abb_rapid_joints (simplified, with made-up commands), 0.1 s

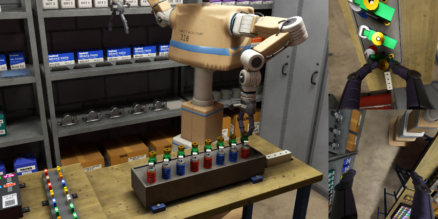R joints -12 146 32 111 -72 53 52, 311 -355 1334, 0 0 -100, 0 100 0, 126, tips 0 -74 146, 0 74 147. L joints 105 68 -133 105 -60 -2 -173, 306 467 994, 0 0 -100, -45 -89 0, 19, tips 0 18 146, 0 -18 146. Torso joints 674. Base. Camera 1452 1135 1582, -66 -66 -35, -71 71 0
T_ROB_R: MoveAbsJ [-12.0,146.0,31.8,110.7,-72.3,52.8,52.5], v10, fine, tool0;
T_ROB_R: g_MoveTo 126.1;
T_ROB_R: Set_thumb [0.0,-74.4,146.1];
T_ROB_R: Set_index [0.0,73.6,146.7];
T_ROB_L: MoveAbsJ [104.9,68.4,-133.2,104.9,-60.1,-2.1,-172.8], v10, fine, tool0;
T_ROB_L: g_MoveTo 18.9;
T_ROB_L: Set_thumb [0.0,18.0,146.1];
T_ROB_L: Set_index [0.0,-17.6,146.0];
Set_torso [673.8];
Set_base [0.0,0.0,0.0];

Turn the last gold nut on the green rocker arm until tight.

T_ROB_L: MoveAbsJ [104.8,68.4,-133.1,104.9,-60.3,-2.1,-172.2], v10, fine, tool0;
T_ROB_L: g_MoveTo 5.0;
T_ROB_L: Set_thumb [0.0,14.9,144.6];
T_ROB_L: Set_index [0.0,-13.1,144.6];
Set_base [-0.1,0.1,0.0];
